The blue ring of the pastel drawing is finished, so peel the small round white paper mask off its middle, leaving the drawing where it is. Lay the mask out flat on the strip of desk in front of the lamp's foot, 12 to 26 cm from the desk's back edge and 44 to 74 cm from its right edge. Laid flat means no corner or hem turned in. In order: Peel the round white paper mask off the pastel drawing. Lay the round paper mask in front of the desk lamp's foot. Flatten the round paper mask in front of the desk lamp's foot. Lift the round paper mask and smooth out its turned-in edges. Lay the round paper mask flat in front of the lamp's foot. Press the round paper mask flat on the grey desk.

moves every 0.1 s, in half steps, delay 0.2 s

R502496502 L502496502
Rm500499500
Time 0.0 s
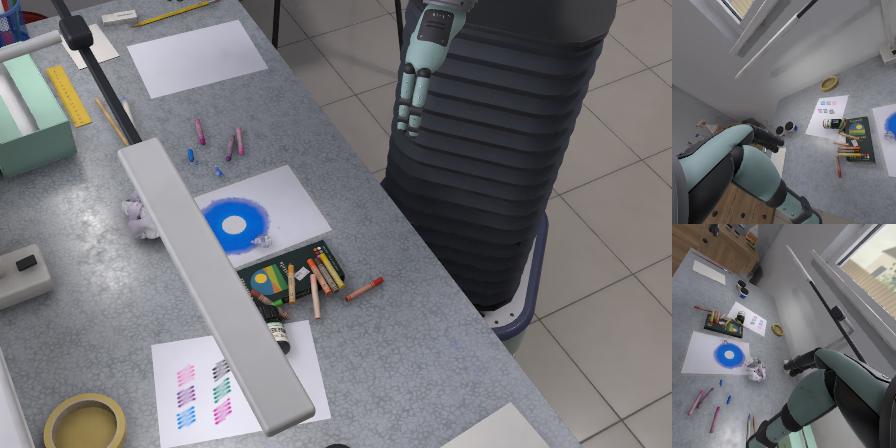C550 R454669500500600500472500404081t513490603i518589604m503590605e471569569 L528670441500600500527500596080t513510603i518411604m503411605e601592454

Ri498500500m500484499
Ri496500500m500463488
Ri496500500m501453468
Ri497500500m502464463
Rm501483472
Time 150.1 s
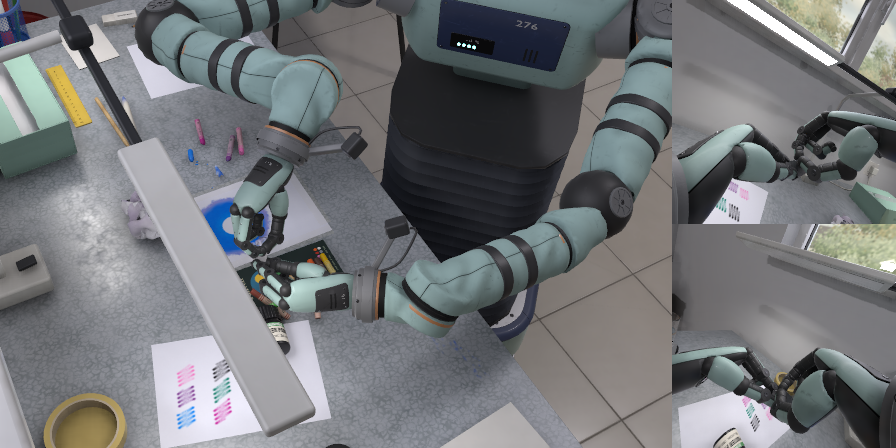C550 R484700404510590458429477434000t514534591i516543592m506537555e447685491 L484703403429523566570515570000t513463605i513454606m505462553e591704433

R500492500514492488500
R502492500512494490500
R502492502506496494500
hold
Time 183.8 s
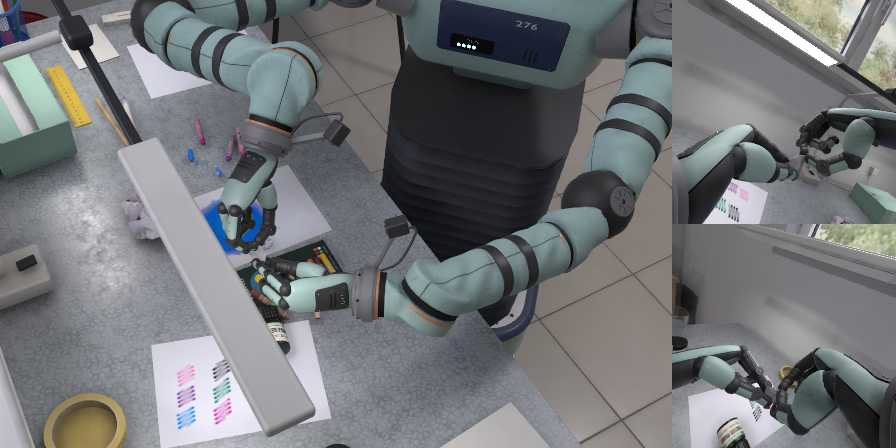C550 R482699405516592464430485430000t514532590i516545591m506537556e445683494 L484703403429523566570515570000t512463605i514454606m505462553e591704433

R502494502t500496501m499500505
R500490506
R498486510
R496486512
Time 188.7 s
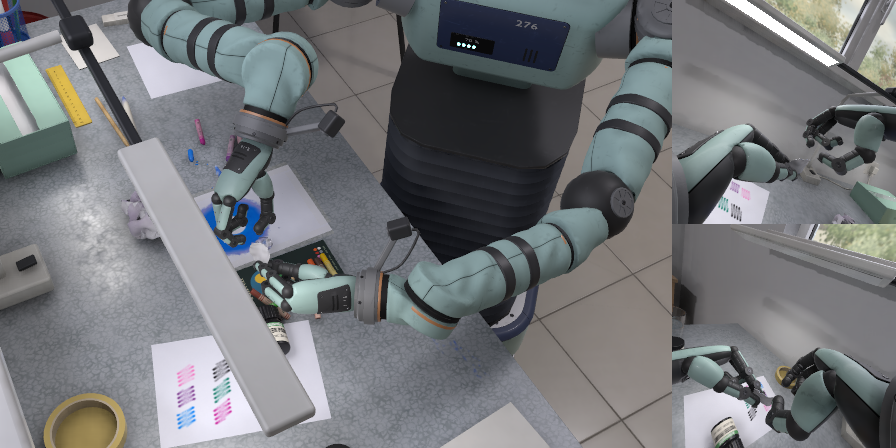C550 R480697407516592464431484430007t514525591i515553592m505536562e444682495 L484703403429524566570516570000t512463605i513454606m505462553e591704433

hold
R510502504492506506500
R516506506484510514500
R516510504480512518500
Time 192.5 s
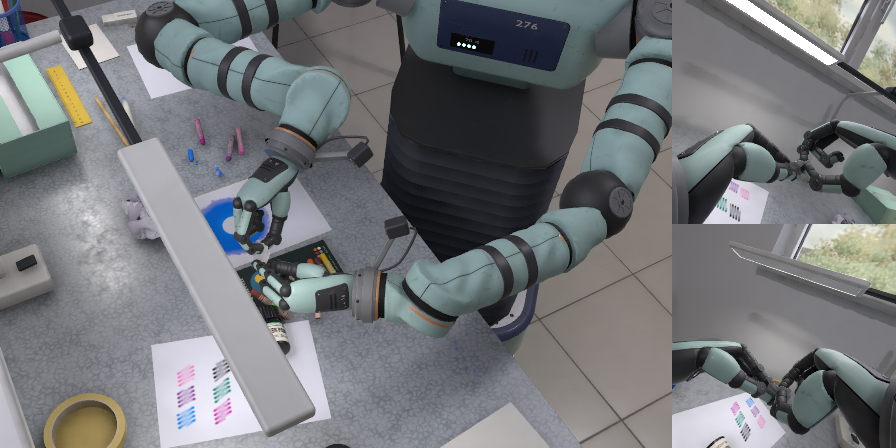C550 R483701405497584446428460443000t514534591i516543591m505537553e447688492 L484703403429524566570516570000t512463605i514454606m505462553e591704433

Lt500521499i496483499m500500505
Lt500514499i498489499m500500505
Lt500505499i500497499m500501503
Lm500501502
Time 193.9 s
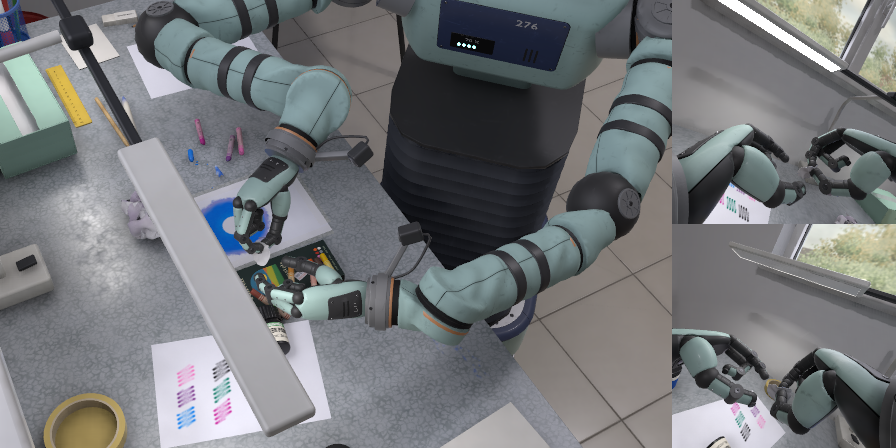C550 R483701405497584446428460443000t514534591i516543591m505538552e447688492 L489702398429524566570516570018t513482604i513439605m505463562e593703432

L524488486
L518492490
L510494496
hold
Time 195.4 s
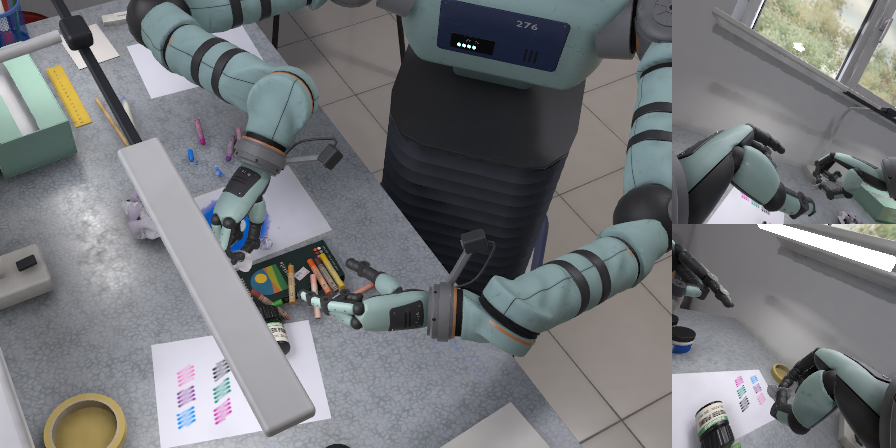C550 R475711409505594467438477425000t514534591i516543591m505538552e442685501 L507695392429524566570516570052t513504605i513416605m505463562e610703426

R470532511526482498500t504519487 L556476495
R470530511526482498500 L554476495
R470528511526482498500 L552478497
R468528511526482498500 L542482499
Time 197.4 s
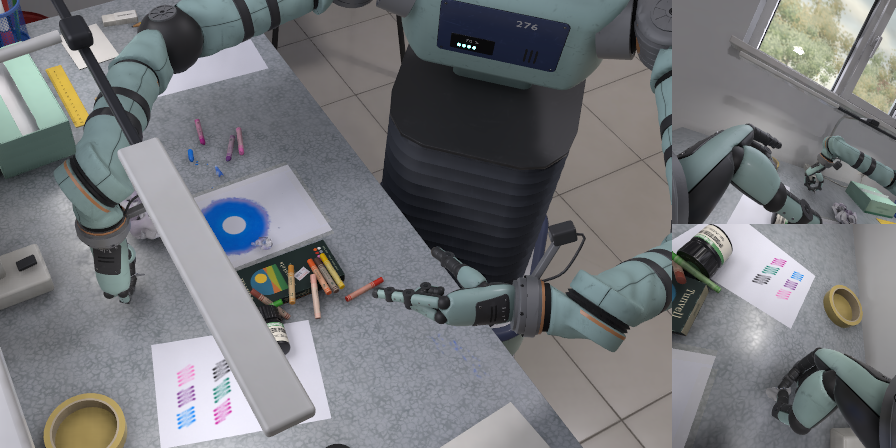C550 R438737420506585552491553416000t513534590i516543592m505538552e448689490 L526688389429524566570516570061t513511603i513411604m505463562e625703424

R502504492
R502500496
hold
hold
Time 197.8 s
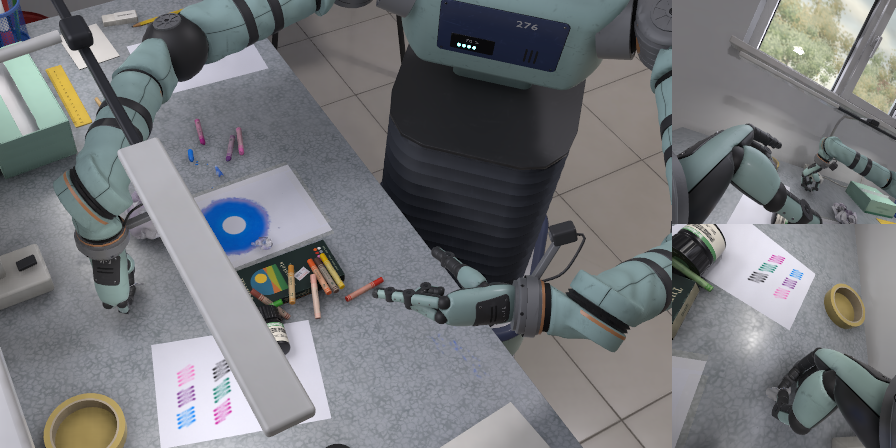C550 R437739418506585552491553416000t513534590i516543592m505538552e450690487 L526688389429524566570516570061t513511603i513411604m505463562e625703424

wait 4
L500496502
hold
hold
hold
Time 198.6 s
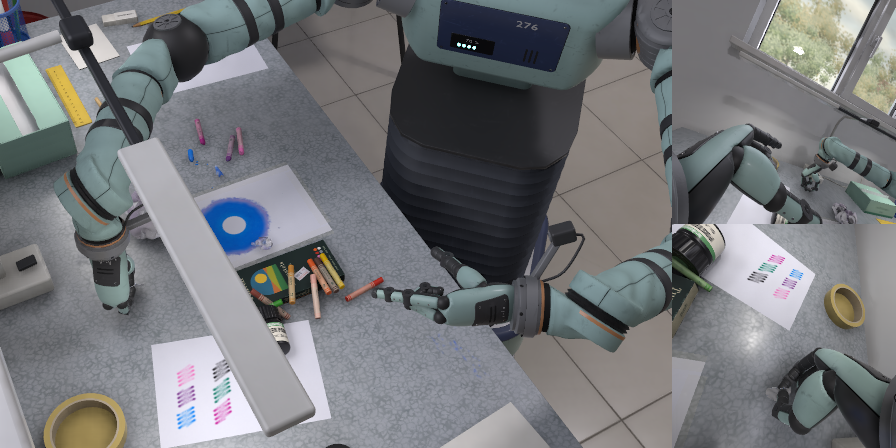C550 R437739418505585552491553415000t512535590i516543592m505538552e450690487 L525688389429524566570516570061t513511603i513411604m505463562e625703424

Rt504515490i503486488m500500501
R502498500496500500500t503503496i501498495m500499504 L504498502
R504498498492500500500t502490501i499512499m500499507
R504496498488500502500t501484502i497517500m500501507
R502496498486500502500t501482502i497518501m500500505
R502496496486500502500t500489502i498510501m500500504
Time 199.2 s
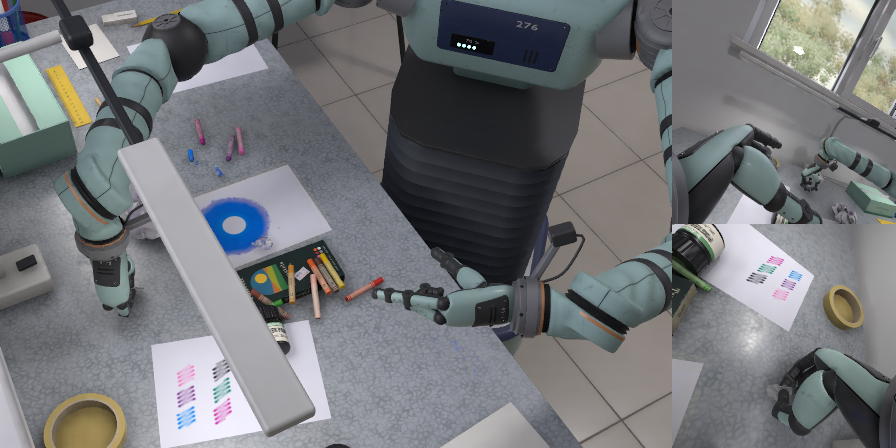C550 R438739417505587549491549413000t514531589i516548590m505537557e448690490 L526688389429524566570516570061t513511603i513411604m505463562e625703424

R504496494488500502500t500496499i500503500
R504496494490500500500 L502496502
R504496492494500500500i500499500
R504494492496500500500
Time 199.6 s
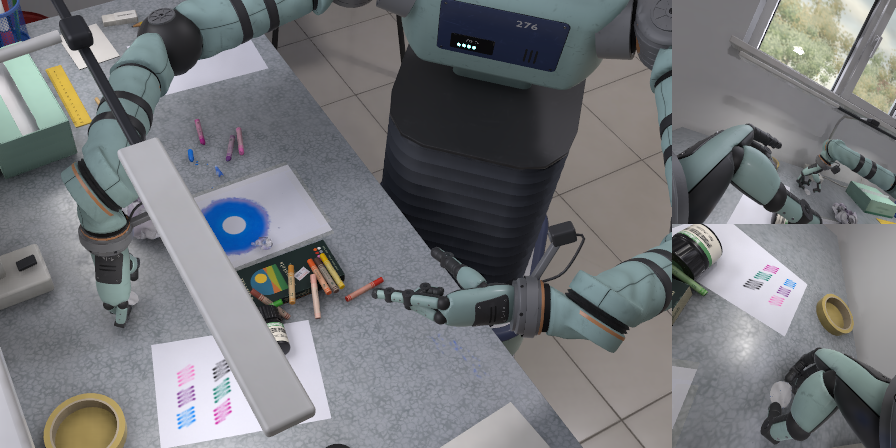C550 R438739415504592540490540409019t514517591i514562591m505537562e447691493 L526688389429524566570516570061t513511603i513411604m505463562e625703424

R504490492494500500500
R504488494494500502500
R504484498494500502500
R504478500492500500500
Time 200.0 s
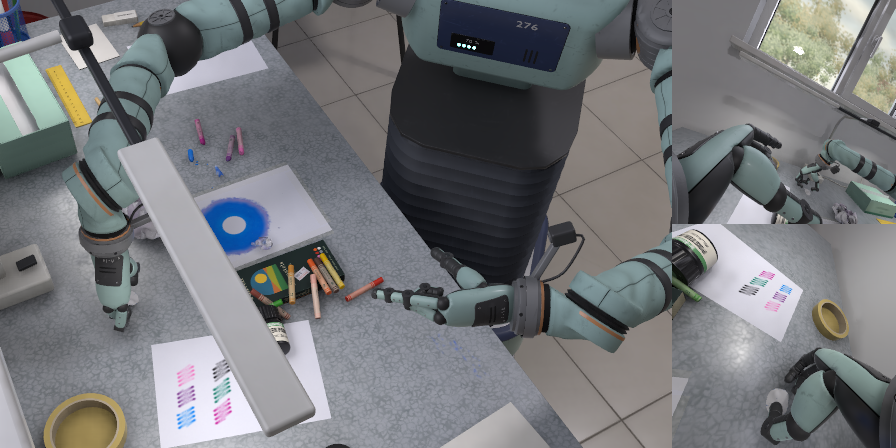C550 R438738413504593536490536407019t514518590i514561591m505537562e447691492 L525688389429524566570516570061t513511603i513411604m505463562e625703424

R502472504486500502500
R502466506482500502500
R500464512480500502500
R500466516480500502500
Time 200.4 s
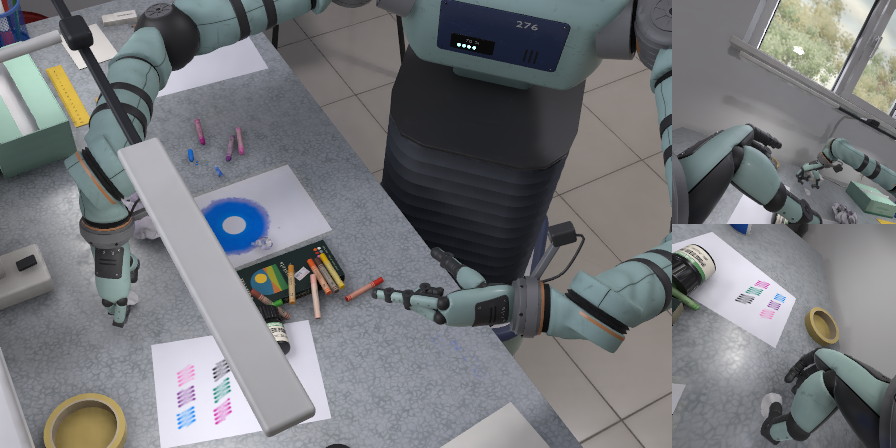C550 R438734413503596528490528405019t514518590i514561591m505537562e444689497 L525688389429524566570516570061t513511603i513411604m505463562e625703424

R500474516484500502500
R502480512490500500500
R502488508
hold
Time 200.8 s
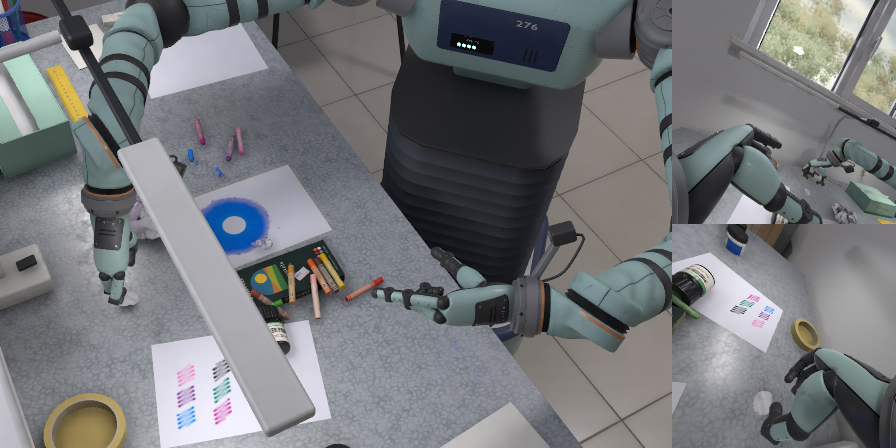C550 R438728415501599515490515402019t514518590i514561591m505537562e440687505 L525688389429524566570516570061t513511603i513411604m505463562e625703424

hold
R500504502498492500500t500502500i500497500
R498512502494486500500t501508500i501492500e500508500
R498518502494482500500t500506501i500497500
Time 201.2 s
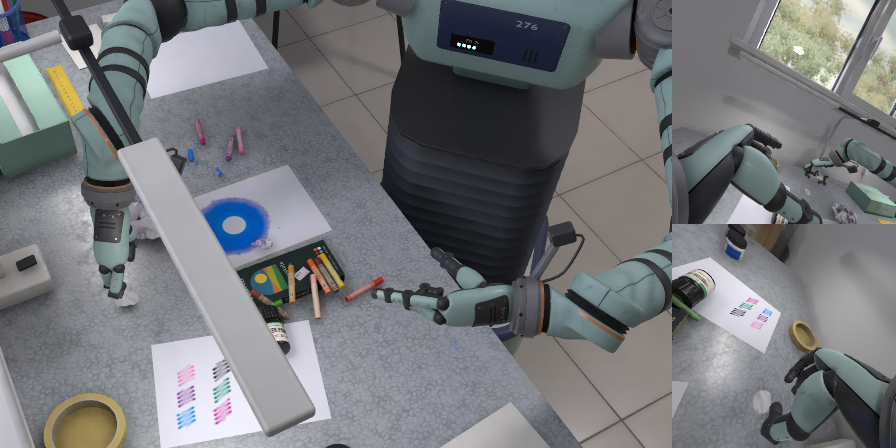C550 R438728415501599514491514401019t514518590i514561591m505537562e440688506 L525688389429524566570516570061t513511603i513411604m505463562e625703424

R498520502494480500500t500507498i501494497m500500498
R498520502494480500500t500501500i500497500m500499500
R498520504496482500500i500496501
R498518502496482500500t500500501i500497502m500500501
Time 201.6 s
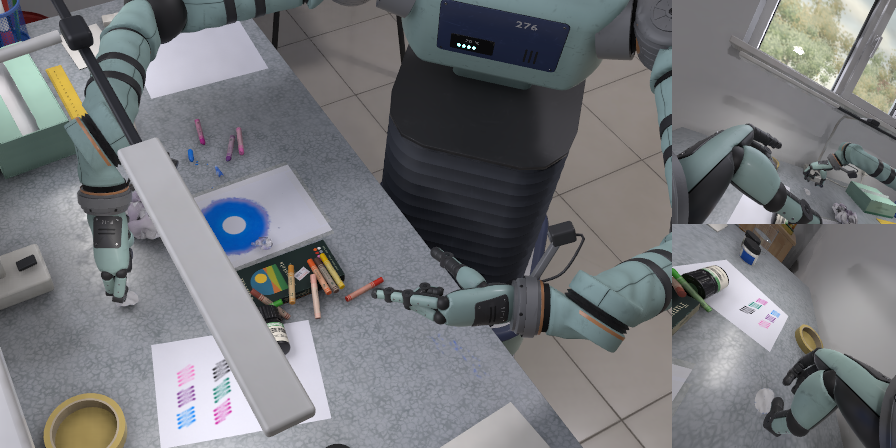C550 R437733415500600510505510401008t514525590i515554590m505537561e440690508 L525688389429524566570516570061t513511603i513411604m505463562e625703424

R498516502494482500500t500502500
R500512502496488500500i500498499
R502510502498494500500t501507497i502492496m500500499
R502506502t500501500i500499500m500500501
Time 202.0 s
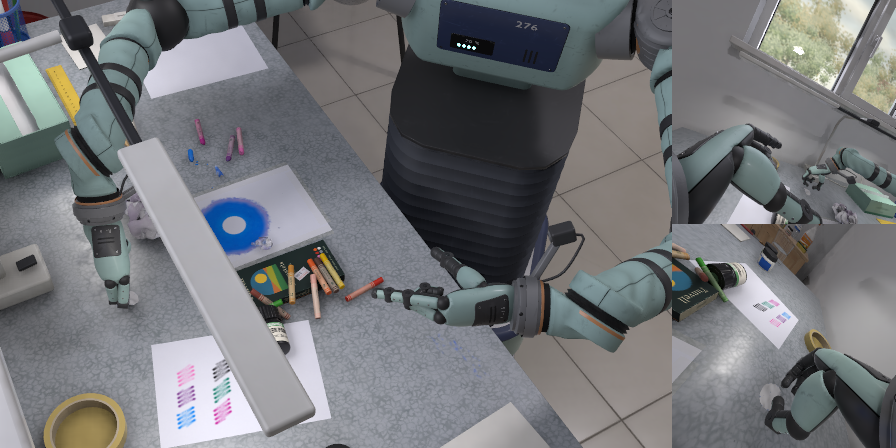C550 R436737415499600506518506402006t514526590i515551592m505536562e440694508 L525688389429524566570516570061t513511603i513411604m505463562e625703424

R502506502500498500500t500501500i500498500m500501500
R502506502t500499502i499504502m500500501
R502504500
hold
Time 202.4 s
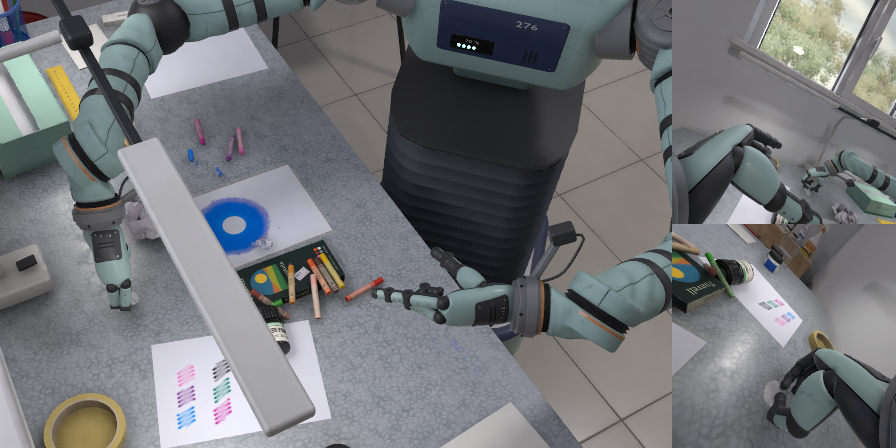C550 R436740415499600506521506402002t515528590i515548591m505537562e441695508 L525688389429524566570516570061t513511603i513411604m505463562e625703424

R502498502
hold
hold
hold
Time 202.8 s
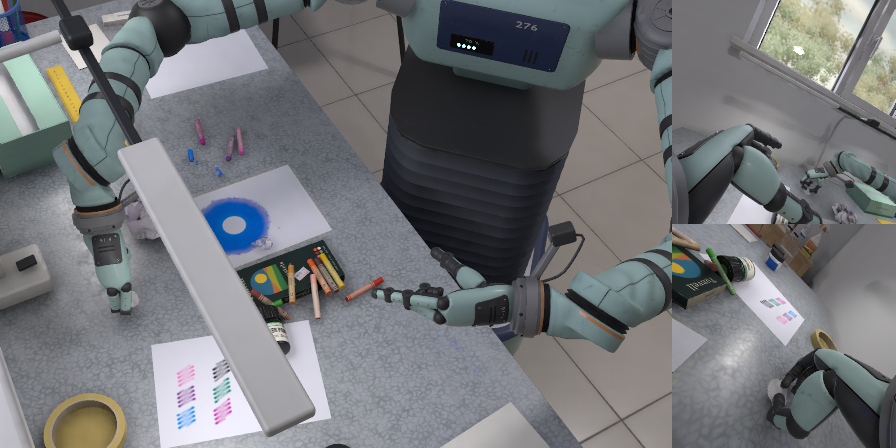C550 R436741415499600506521506402003t515528591i515551592m505536563e441696508 L525688389429524566570516570061t513511603i513411604m505463562e625703424

Rt500498500i500502500
R502498502
R502500502
R504500502
R504500502
hold
R502498502
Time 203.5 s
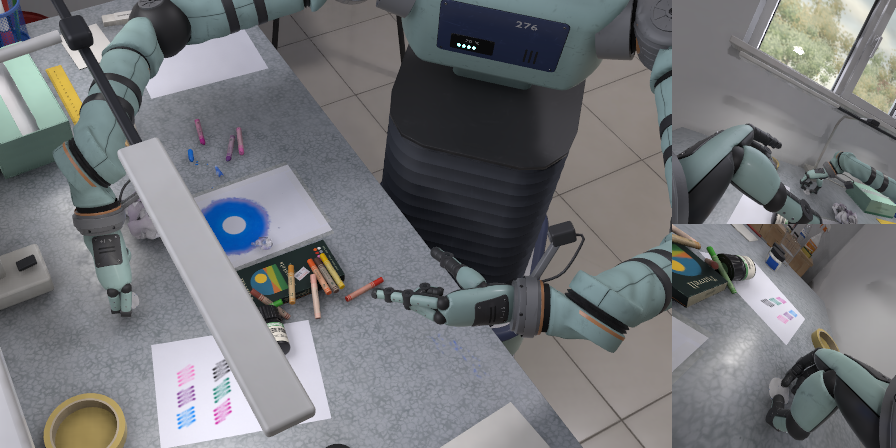C550 R436742415499600506521506402006t515526591i515553592m505536563e441696508 L525688389429524566570516570061t513511603i513411604m505463562e625703424

hold
hold
R502492502
R502486502
R502482502
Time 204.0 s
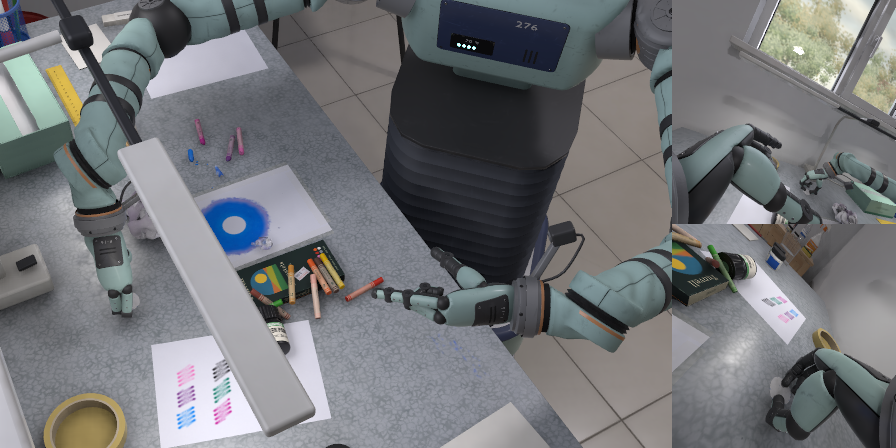C550 R436742415499600506521506402006t515526591i515553592m505536563e441696508 L525688389429524566570516570061t513511603i513411604m505463562e625703424

R502478502500502502500
R506470502502512502500
R508464500506524500500
R508460500508528500500
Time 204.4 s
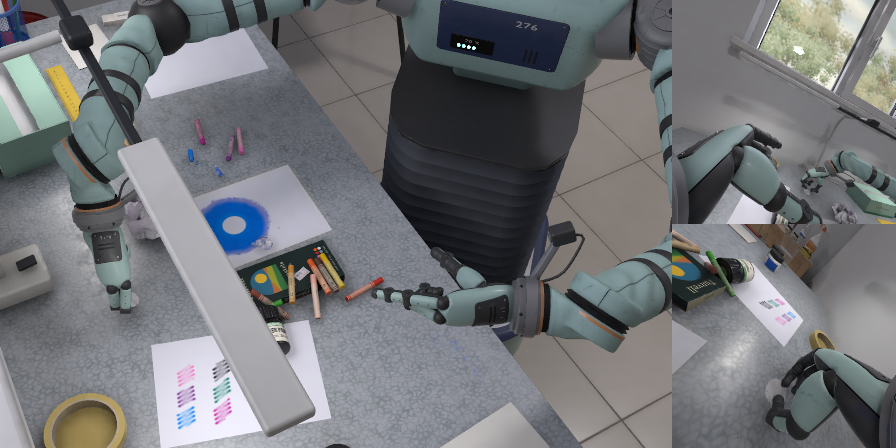C550 R436739415499600506519506402006t515526591i515553592m505536563e440693508 L525688389429524566570516570061t513511603i513411604m505463562e625703424

R508458502508530502500
R510462502506528502500
R508468502504522500500
R504478502504512500500
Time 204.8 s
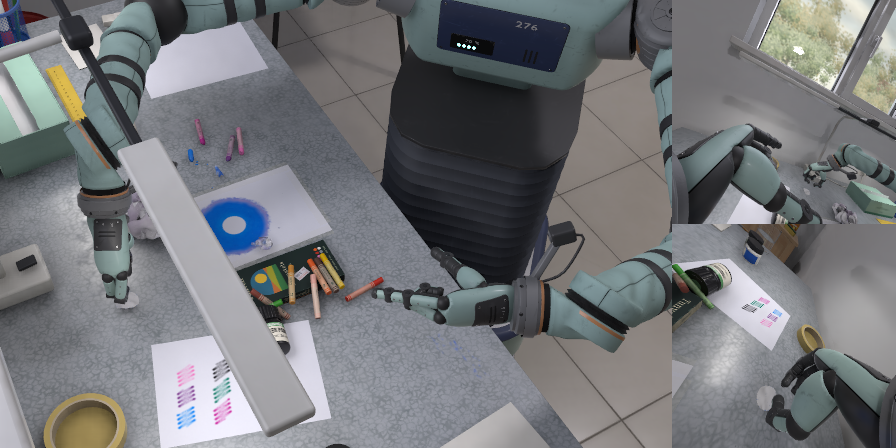C550 R437731415500599512497512401006t515526591i515553592m505536563e440688507 L525688389429524566570516570061t513511603i513411604m505463562e625703424

hold
hold
hold
hold
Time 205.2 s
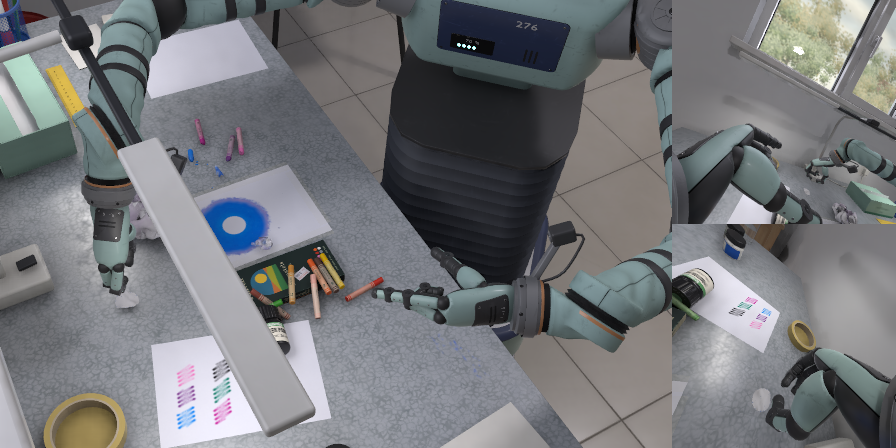C550 R438727415501599514489514402006t515526591i515553592m505536563e440686506 L525688389429524566570516570061t513511603i513411604m505463562e625703424

R500506502496492500500t500503499i500498499
R496518502494484500500t500505498i500496498m500500498
R494524502494482500500t500502499i500499499m500500499
R492526500494480500500t500503499i500498499m500500499
R494526502494480500500t501504499i501497499m500500497
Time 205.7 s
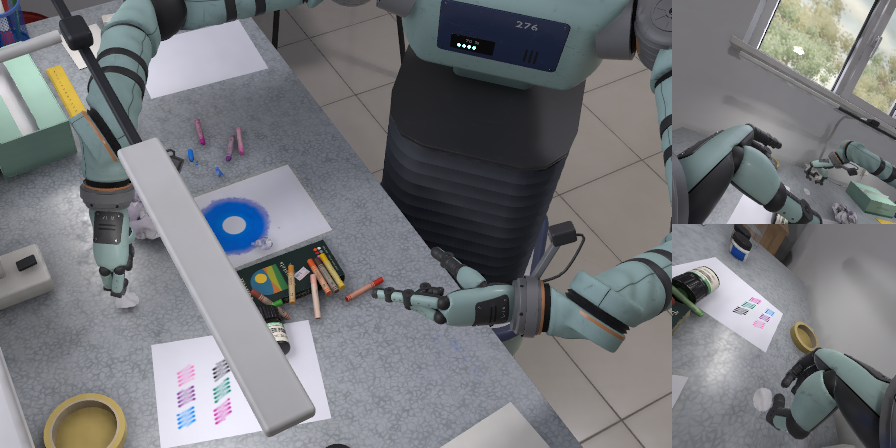C550 R437731415500599511497511401002t515529590i515550591m505536562e440689507 L525688389429524566570516570061t513511603i513411604m505463562e625703424

R494522502494482500500t501505498i501496498
R496518502494486500500t500497501i500501501m500500502
R500512502496492500500i499503502m500500502
R502508502
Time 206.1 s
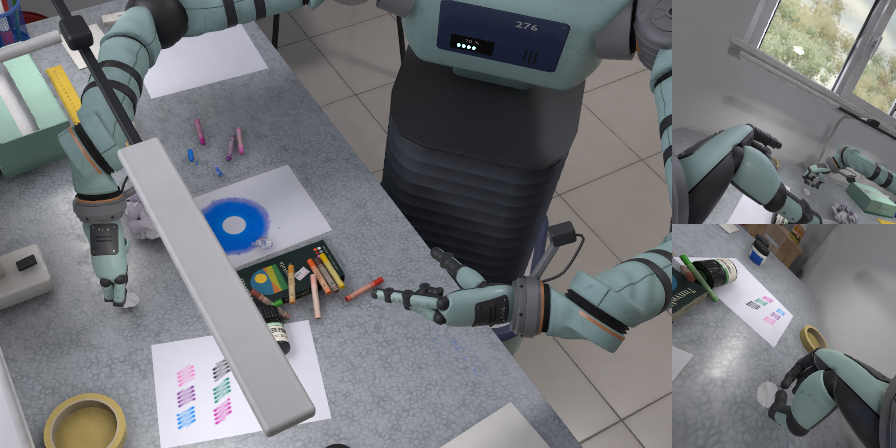C550 R435737415499600507511507401000t515533588i516548589m505536559e440693508 L525688389429524566570516570061t513511603i513411604m505463562e625703424

R502508500m500500501
R502508500
R502508502
R502506502
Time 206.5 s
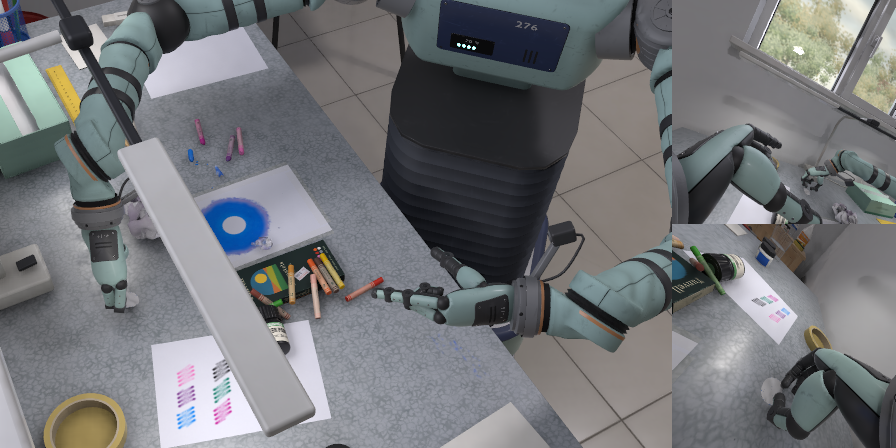C550 R435740415499600506514506401003t515528590i515551591m505536562e440695508 L525688389429524566570516570061t513511603i513411604m505463562e625703424

R502504502
R502502502
R502500502
hold
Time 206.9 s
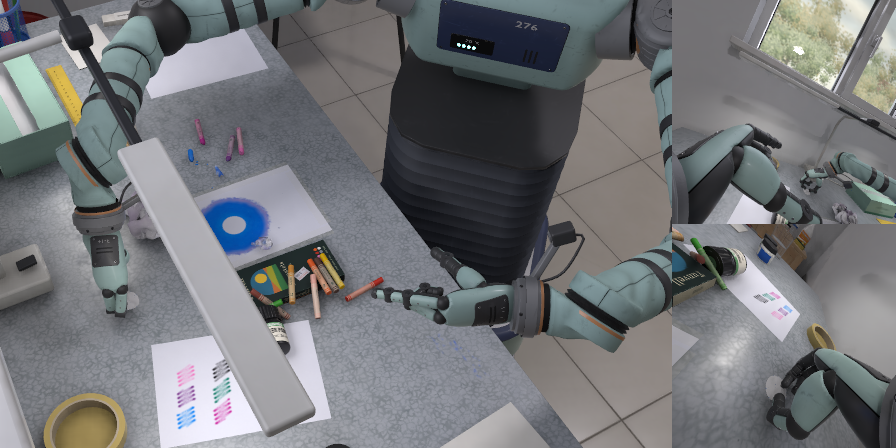C550 R435742415499600506514506401003t515528590i515551592m505536562e441696508 L525688389429524566570516570061t513511603i513411604m505463562e625703424

hold
R502492502
R502488502
R502478500
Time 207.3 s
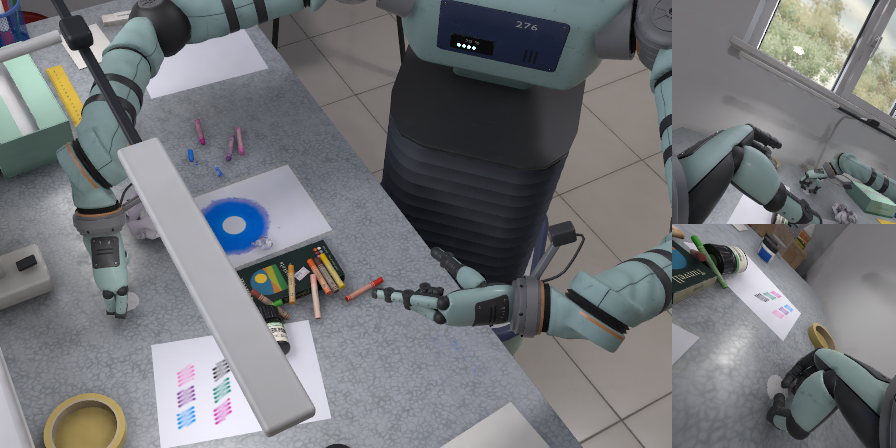C550 R435742415499600506514506401003t515528590i515551592m505536562e441696508 L525688389429524566570516570061t513511603i513411604m505463562e625703424

R502474502
R504482502
R504490502
hold
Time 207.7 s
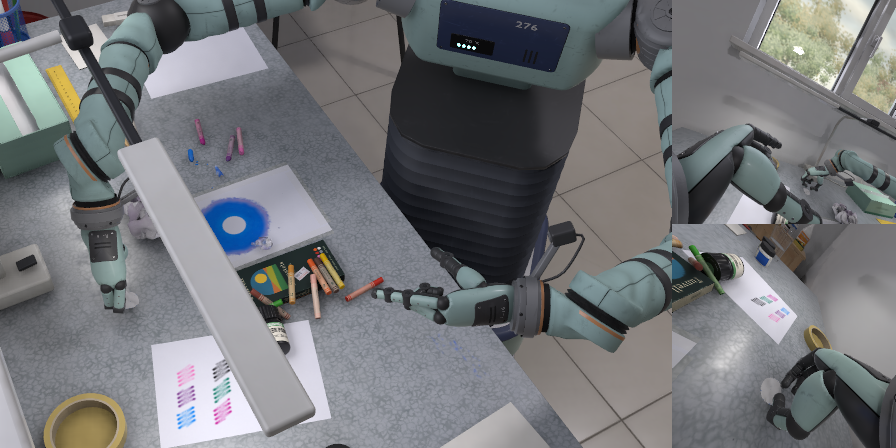C550 R435738415499600506514506401003t515528590i515551592m505536562e440694508 L525688389429524566570516570061t513511603i513411604m505463562e625703424

hold
R502478506488504498500t500497500i500503500
R504460510478508498500t499492500i499508500
R508454516476510498500t498488501i498513500
R514454518476510498500t498485501i498516500
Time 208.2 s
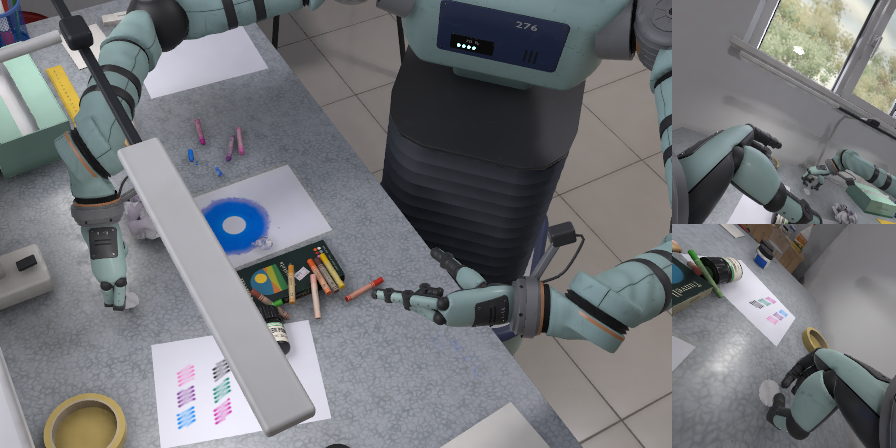C550 R435736415500600500511500401005t515527590i515552592m505536562e439692513 L525688389429524566570516570061t513511603i513411604m505463562e625703424

R526452522480508498500t499484506i499518507
R536448529484508498500t499484511i499518513
R537448531486508500500t500483512i500514512
R538454529488506500500t501483507i500513505
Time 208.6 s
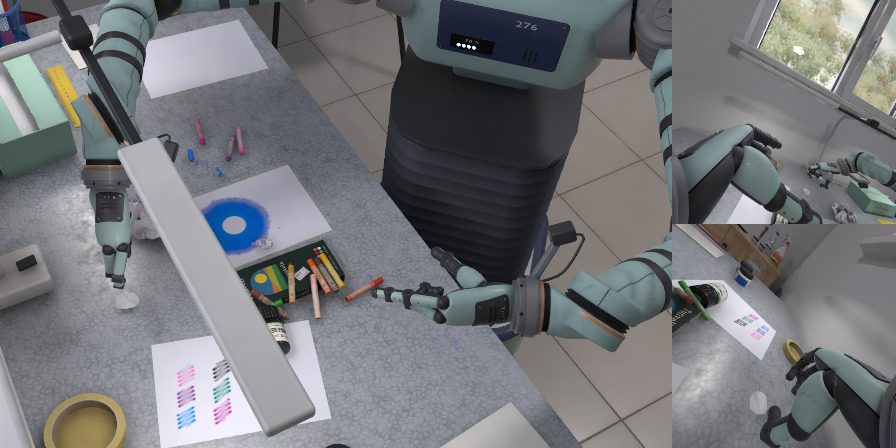C550 R439725419500599483504483402032t513509594i513572596m505536562e436685524 L525688389429524566570516570061t513511603i513411604m505463562e625703424

R532466523492506498500t501488502
R522476516494504498500t500494499
R510486508
R504494504
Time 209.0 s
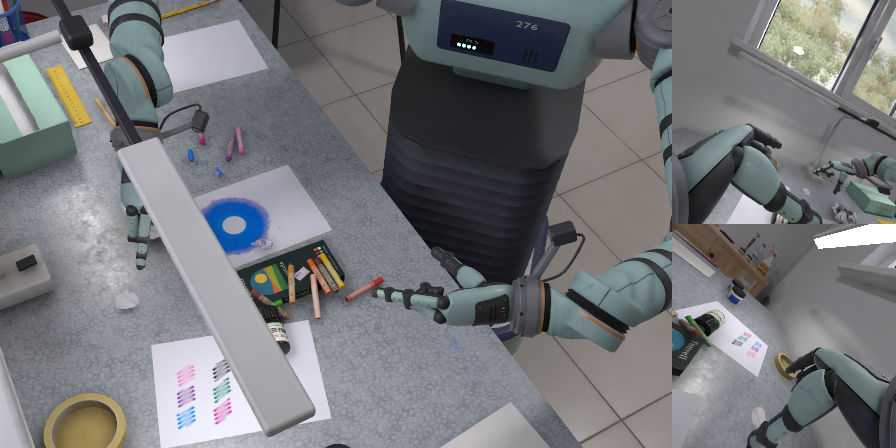C550 R446717424499597475499475403059t514491604i513588604m505536562e436677531 L526688389429524566570516570061t513511603i513411604m505463562e625703424

hold
hold
hold
hold
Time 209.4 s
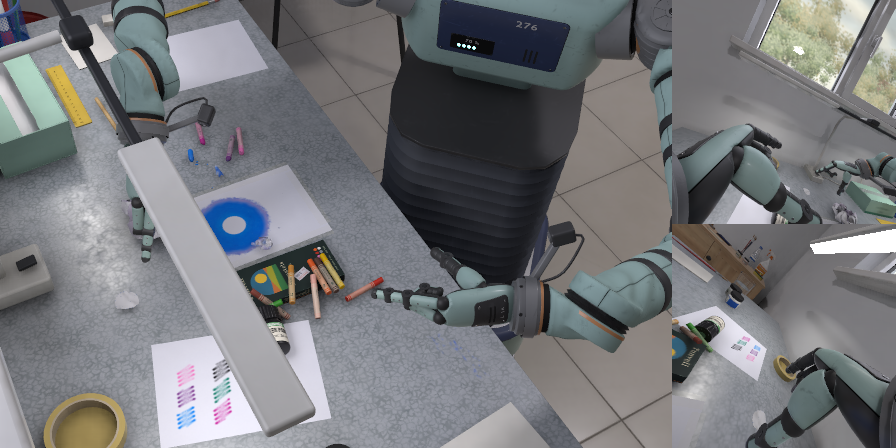C550 R447716424500597474499474403059t513490603i513587604m505536562e436676531 L525688389429524566570516570061t513511603i513411604m505463562e625703424

hold
hold
hold
hold
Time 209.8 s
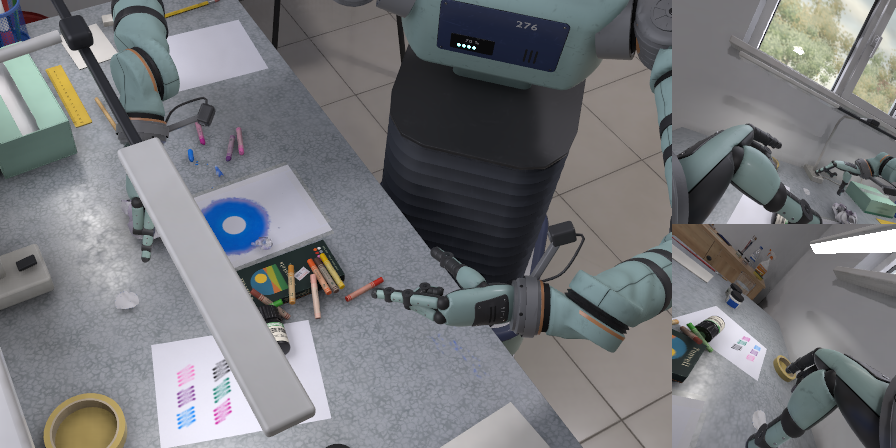C550 R447716424500597474499474403059t513490603i513587604m505536562e437676531 L525688389429524566570516570061t513511603i513411604m505463562e625703424

hold
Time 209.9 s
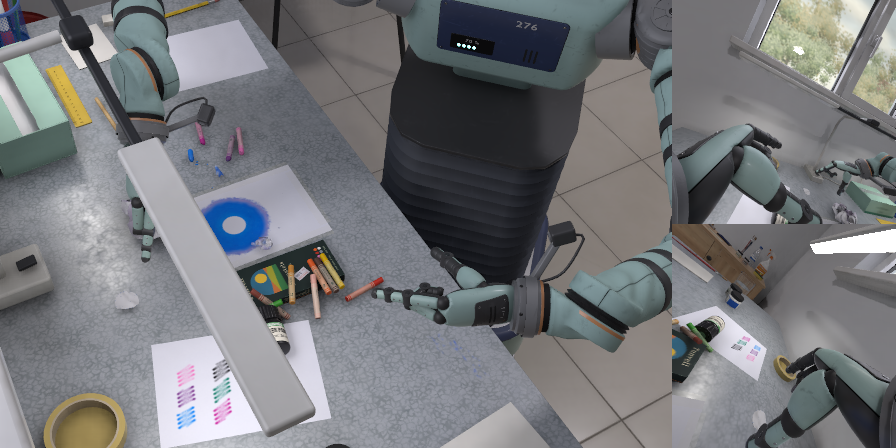C550 R447716424500597474499474403059t513490603i513587604m505536562e437676531 L525688389429524566570516570061t513511603i513411604m505463562e625703424

hold
hold
hold
hold
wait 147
done
